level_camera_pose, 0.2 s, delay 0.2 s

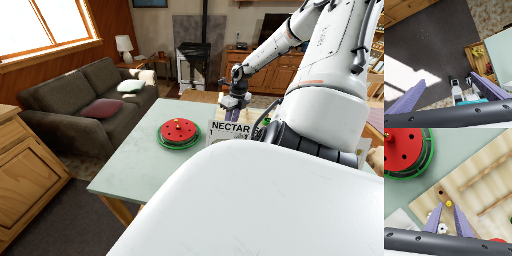R 180 442 537, -1 100 0, 84 1 54, 32. L -431 117 -56, 0 100 0, 47 0 88, 128. Base. Head -62 40. Camera 526, 0 64 77, 100 0 0
R545610384499600500584501554032 L392529236500600500547500588128 B500500500 E500500

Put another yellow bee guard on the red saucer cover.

R546611384500600500584500554032
